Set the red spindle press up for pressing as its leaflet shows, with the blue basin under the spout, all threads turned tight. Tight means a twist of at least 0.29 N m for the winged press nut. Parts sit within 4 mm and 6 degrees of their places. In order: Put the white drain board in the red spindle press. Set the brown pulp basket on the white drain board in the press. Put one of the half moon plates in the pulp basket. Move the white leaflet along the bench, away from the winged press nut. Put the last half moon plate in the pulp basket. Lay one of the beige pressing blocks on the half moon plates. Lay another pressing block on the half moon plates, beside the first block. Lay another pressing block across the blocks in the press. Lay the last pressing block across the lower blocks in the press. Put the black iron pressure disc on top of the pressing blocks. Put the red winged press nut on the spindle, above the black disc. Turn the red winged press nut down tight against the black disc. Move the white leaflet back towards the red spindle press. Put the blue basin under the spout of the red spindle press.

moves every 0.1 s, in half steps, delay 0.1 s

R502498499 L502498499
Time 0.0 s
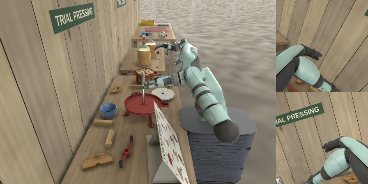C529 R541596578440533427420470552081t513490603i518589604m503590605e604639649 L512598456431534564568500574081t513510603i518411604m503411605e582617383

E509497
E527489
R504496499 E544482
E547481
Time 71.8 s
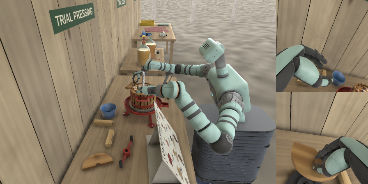C529 R491670603474590466420500560009t513527604i519548606m505549605e588652630 L505610458478543588597500524030t513482604i520440605m505439605e584638390

hold
hold
R510482497
R519464490500498500500
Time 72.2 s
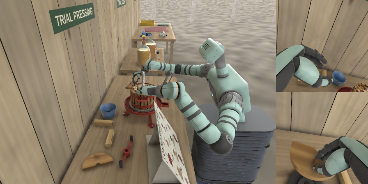C529 R491670603474591466420500560009t512527604i520547605m505549605e588652630 L505610458478543588597500524030t513482604i520440605m505439605e584638390

R530442483500494502500
R540422478500492502500
R548410475500492502500
R549406473500492500500
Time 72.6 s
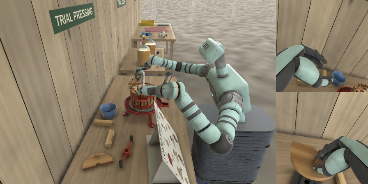C529 R497657599474590466418498557009t512527604i520547605m505549605e590647632 L505610458478543588597500524030t513482604i520440605m505439605e584638390

R549404473500492500500t502512496i498493497
R551404471502492502500
R551410465500492502500
R550422457500492500500
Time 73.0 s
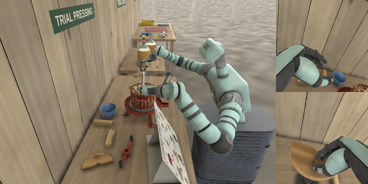C529 R508637592475590465415497552009t512527604i520547605m505549605e592636635 L505610458478543588597500524030t513482604i520440605m505439605e584638390

R548444441500492500500
R547464425500492502500
R547482413500492502500
R546492405500490500500
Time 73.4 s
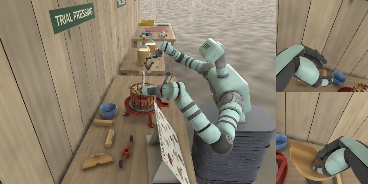C529 R518627578476590464412495548009t512527604i520547605m505549605e590627634 L505610458478543588597500524030t513482604i520440605m505439605e584638390

R546494403500490500500e463484470
R546496403500492500500e458482462
R546496403500492502500e457478458
R544496403500492502500e457472450
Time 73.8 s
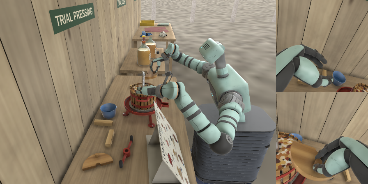C529 R528627557478591464409495542009t512527604i520548605m505549605e583622627 L505610458478543588597500524030t513482604i520440605m505439605e584638390

R537496406500492500500e454474442
R521494409500490500500e453482438
R490498421500490502500e453502434
R465500433498492502500e455520436
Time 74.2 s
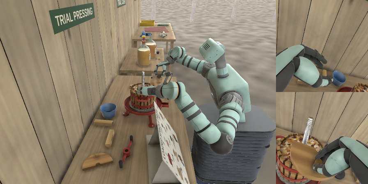C529 R533627536479591463407493536009t512527604i520548605m505549605e574615615 L505610458478543588597500524030t513482604i520440605m505439605e584638390

R455508452e465532451
R455514472498496502500e474540464
R469514489
R484512502
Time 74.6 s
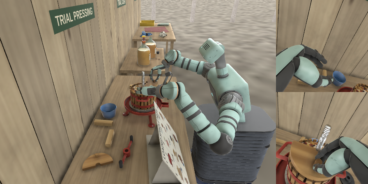C529 R524630526480591462406493532009t512527604i520548605m505549605e566620604 L504610458478543588597500524030t513482604i520440605m505439605e584638390

hold
R502498502
R502498502
hold
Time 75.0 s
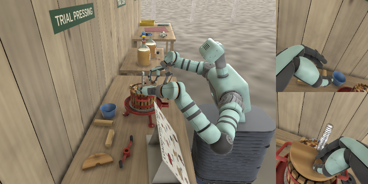C529 R522631526480590462406493532009t512527604i520548605m505549605e565622603 L505610458478543588597500524030t513482604i520440605m505439605e584638390

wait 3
R502496504
hold
R504496504
hold
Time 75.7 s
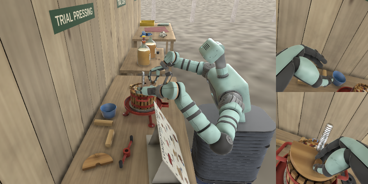C529 R522632527480590462406493532009t512527604i520548605m505549605e565623604 L505610458478543588597500524030t513482604i520440605m505439605e584638390

hold
R500500502
R496506502500502500500
R494510503
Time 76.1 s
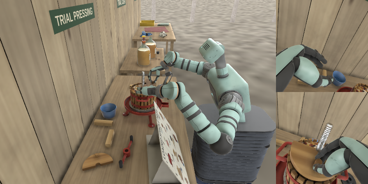C529 R522632527480590462406493532009t512527604i520548605m505549605e565623604 L505610458478543588597500524030t513482604i520440605m505439605e584638390

R494512503500502500500
R496512502
R500510502
R504510502500500500500
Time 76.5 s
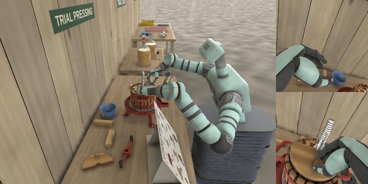C529 R520635527480590462406493534009t512527604i520548605m505549605e565625604 L505610458478543588597500524030t513482604i520440605m505439605e584638390

R504512500502500500500
R502510500504500498500
R500506500506500495500
hold
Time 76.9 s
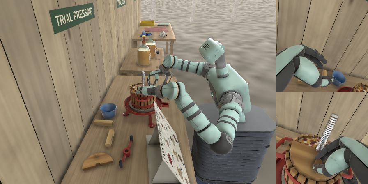C529 R520639527481591464406493534009t512527604i520548605m505549605e565627603 L505610458478543588597500524030t513482604i520440605m505439605e584638390

hold
hold
R502498502t501506499i499496499m500498499 Lt500506500i500494500m500494500
Rt499500500i500499500m500499500 L502494502t500511500i500488500m500488500
R502496502t500499500i500501500m500501500 Lt500512500i500488500m500488500
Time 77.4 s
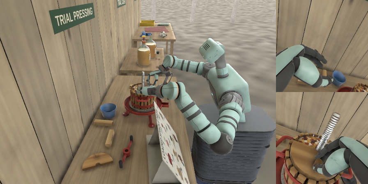C529 R520639527482592465406494534009t512527604i520548605m505549605e565626603 L505610458478543588597500524032t513483604i520439605m505438605e584638390

R502494502t500498500i500502500m500502500 L504494504
R504488504t500498500i500502500m500503500 L505498512500502498500
R507478509t500498500i500503500m500503500 L508504521500504496500
R510458519498500500500t500492500i500510500m500509500 L512508537497506494500
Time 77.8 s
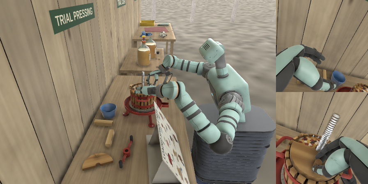C529 R520638527482592465406494534014t512524604i520550605m505551605e565625603 L505610459479543588597499524055t512494604i520427605m505427605e583638390

R513440529496500500500i500511500m500510500 L515508551497510492500
R511432547490502503500i500510500e520486534 L518508560499512490500
R509434565483502506500t501497500m500505500e529504551 L519510562499512490500
R505444584475502509500e541524570 L517510565497512490500
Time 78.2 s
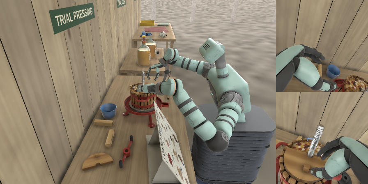C529 R522627533481590462406495534030t512517604i520560605m505561605e568620608 L508613469488545588598493517056t512495604i520427605m505426605e580636393

R502452596469504511500e550542577 L519508564497512490500
R498458601465504512500 L519510564497512490500
R498458599465504512500 L517510563499512490500
R498458597465504514500 L517510563499512490500
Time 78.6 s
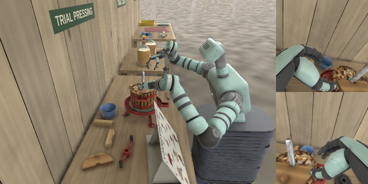C529 R521616552473578443407496538034t513516604i520563605m505563605e579627624 L511616483499547588599486508056t512495604i520427605m505426605e573636398

R498458597465504514500e553552545 L518510562499512490500
R498460599465504512500e546550533 L518510562497510490500
R498460597467504511500e539546524 L516510561497510490500
R499460591467504511500e530542515 L516510559499512490500
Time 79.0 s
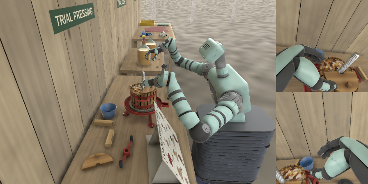C529 R520607574465557426409498541034t513516604i520563605m505563605e592636635 L515619497510548587598478500056t512495604i520427605m505426605e565635405

R498464583469504511500e519538508 L515510553499510490500
R498474561477502508500e508530501 L512506539499508492500
R500482538484502506500e502520498 L509502525500506496500
R502488518 L507500509
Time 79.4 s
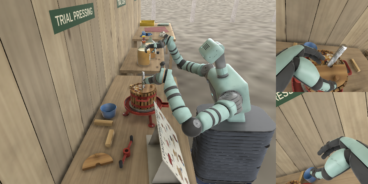C529 R519599591460536416410500543034t513516604i520563605m505563605e597644638 L518621509521548585596471493056t512495604i520427605m505426605e559635413

L504498500
hold
hold
hold
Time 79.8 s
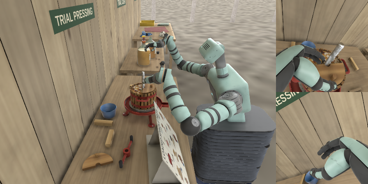C529 R519598594459533415410500544034t513516604i520563605m505563605e598645638 L519622510522548585595471492056t512495604i520427605m505426605e558635414

hold
R502496496
R501496494
hold
hold
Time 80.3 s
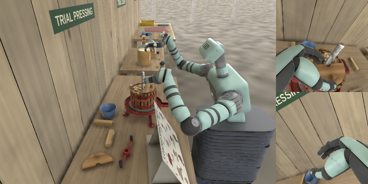C529 R519598593459533415410500544034t513516604i520563605m505563605e597645638 L519622510522548585595471492056t512495604i520427605m505426605e558635414

R504496498
hold
B500502501
B501508504
B503518509
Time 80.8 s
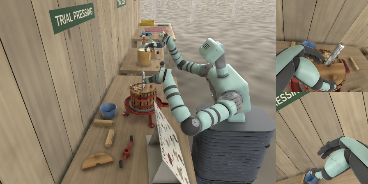C529 R519598593459533415410500543034t513516604i520563605m505563605e597645637 L519622510521548585595471493056t512495604i520427605m505426605e558635414

B505528514
B506538519
B507547523
B508554527
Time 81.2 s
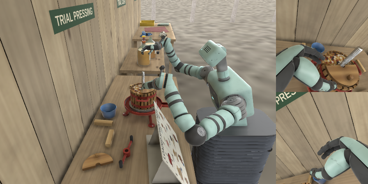C529 R511598572463533413408500539034t513516604i520563605m505563605e589644623 L515622489517548586596471497056t512495604i520427605m505426605e560635398

B508559530
B509563532
B509565533
B509566533
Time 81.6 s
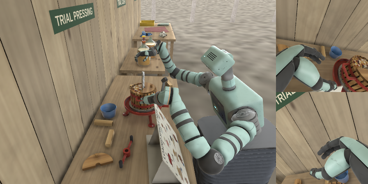C529 R501598531472533410405500530034t513516604i520563605m505563605e574644591 L512622449509548587595471506056t512495604i520427605m505426605e564635364

B509564532
B509560530
B508556528
B507550525
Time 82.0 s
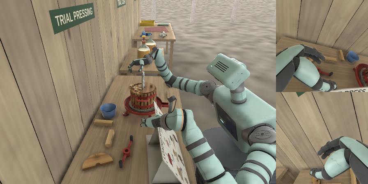C529 R493598488480534408402500521034t513516604i520563605m505563605e560645555 L513622407501548588594471515056t512495604i520427605m505426605e573635328

R503498505 B506541521
B505532516
B504522511
B502512506
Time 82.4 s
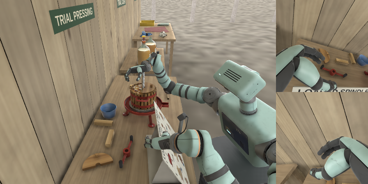C529 R491598461486534407401500515034t513516604i520563605m505563605e553645529 L515622381496548588593471520056t512495604i520427605m505426605e580635304

hold
hold
hold
hold
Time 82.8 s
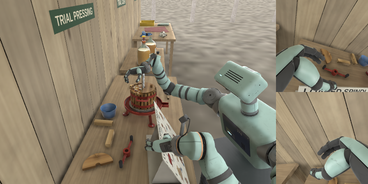C529 R491598459486533407401500515034t513516604i520563605m505563605e552645525 L515622380495548587593471521056t512495604i520427605m505426605e582635300

hold
hold
hold
hold
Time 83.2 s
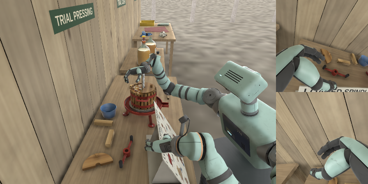C529 R491598459486533407401500515034t513516604i520563605m505563605e552645525 L515622380495548588593471521056t512495604i520427605m505426605e582635300

L501496515500502498500
L498498530501506494500
L493498552502510490500
L492496570502512488500
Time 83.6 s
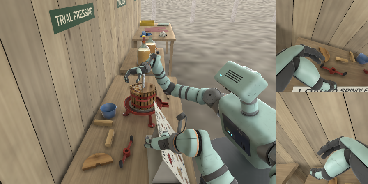C529 R491598459486533407401500515034t513516604i520563605m505563605e552645525 L515622384499548588593468518056t512495604i520427605m505426605e579635302

L491496584501516486500
L491498592501518486500
L494502589503516486500
L500510580502512488500
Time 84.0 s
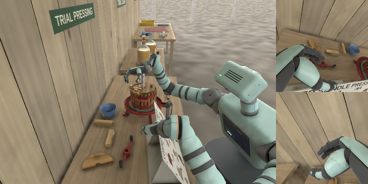C529 R490598459486533407401500515034t513516604i520563605m505563605e552645525 L513622403516546587590457506056t512495604i520427605m505426605e568632315

L510522561502508492500
L518530542501506494500e487526526
L518526522e493528513
L516518510
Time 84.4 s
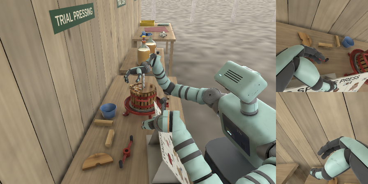C529 R491598459486533407401500515034t513516604i520563605m505563605e552645525 L515628416524544586588452500056t512495604i520427605m505426605e562633324

L509510504
hold
hold
hold
hold
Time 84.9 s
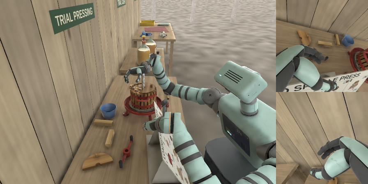C529 R491598459486533407401500515034t513516604i520563605m505563605e552645525 L516630417524544587588452500056t512495604i520427605m505426605e562636324

hold
L503496496
L503496495
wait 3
L507508504500498500500t500494500i500505500m500505500
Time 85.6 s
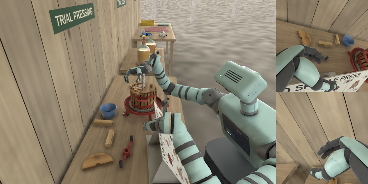C529 R491598459486533407401500515034t513516604i520563605m505563605e552645525 L516630416524544587588452500056t512495604i520427605m505426605e563636324

L515518507
L520528510500496500500i500505500m500505500
L524534513t500495500i500505500m500505500
L522530511500498500500t500496500i500505500m500505500
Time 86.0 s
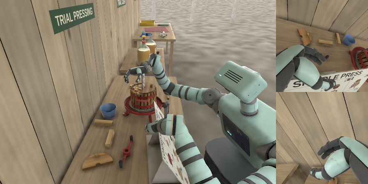C529 R491598459486533407401500515034t513516604i520563605m505563605e552645525 L518634418522544587588452502046t513490604i520431605m505431605e563638323

L518524510t500496500i500505500m500505500
L515518507t500496500i500505500m500505500
L511512504t500496500i500505500m500505500
Lt500496500i500505500m500505500
